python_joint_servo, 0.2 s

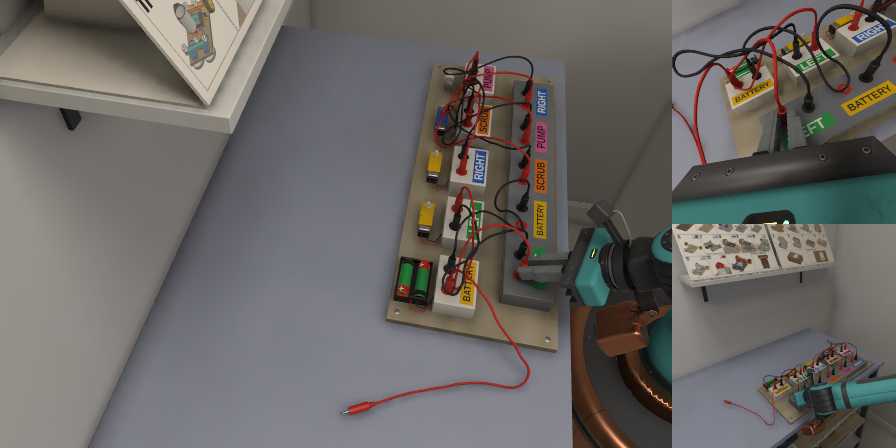R joints -25 -25 138 -60 49 -91, 496 46 67, 69 -40 -61, -50 -87 0, 10. Camera 797 587 852, -1 -63 -78, -100 1 0
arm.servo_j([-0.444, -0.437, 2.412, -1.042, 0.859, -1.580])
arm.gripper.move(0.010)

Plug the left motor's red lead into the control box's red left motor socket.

arm.servo_j([-0.434, -0.428, 2.422, -1.030, 0.842, -1.582])
arm.gripper.move(0.000)
